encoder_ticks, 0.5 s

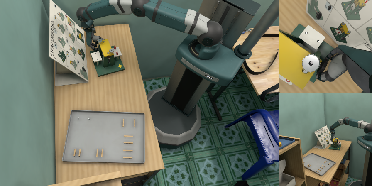R joints 73 78 45 69 -34, 220 -549 56, -52 53 -67, 58 -36 -73, 35, tips 15 12 124, 15 78 125, 6 45 63. Torso joints 719. Base. Camera 859 119 1083, -44 -24 -87, -59 80 8
2880,2931,2564,2839,1659,35,15,12,124,15,78,125,6,45,63,719,0,0,2048

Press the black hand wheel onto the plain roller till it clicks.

2875,2919,2589,2826,1658,20,16,34,121,17,57,121,7,45,63,719,0,0,2048
